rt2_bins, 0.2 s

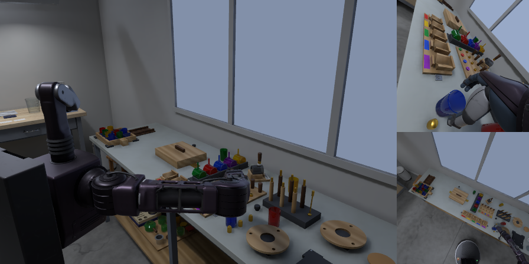R 534 -296 86, 0 0 -100, 92 40 0, 61, tips 12 3 105, 20 76 105, 5 76 106, -8 34 56, -18 33 50. Base. Camera -376 -722 732, 80 51 -31, 53 -85 -2

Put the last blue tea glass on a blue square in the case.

0 128 127 119 128 129 128 59 128 128 128 128 128 128 128 128 128 128 128 128 128 128 128 128 128 128
